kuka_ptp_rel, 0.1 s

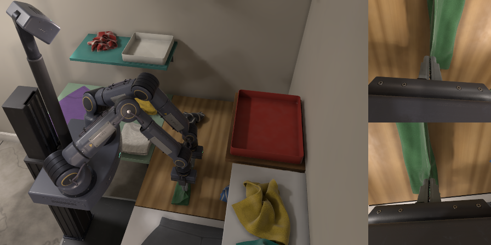R joints -49 79 -48 85 -135 -43 86, 506 -14 820, 3 0 -100, 100 -6 3, 2. L joints -29 65 -34 91 -160 -32 81, 516 130 820, 4 0 -100, -100 6 -4, 2. Torso joints 568. Base. Camera 681 -927 2154, -13 70 -70, 99 16 -2

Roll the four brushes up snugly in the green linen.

R: PTP_REL {A1 -1.74, A2 -1.29, A3 -0.27, A4 2.49, A5 0.14, A6 0.80, A7 -0.12}
R: GRIP(4.0)
L: PTP_REL {A1 -0.89, A2 -1.96, A3 -0.14, A4 2.98, A5 0.16, A6 1.34, A7 -0.54}
L: GRIP(3.7)
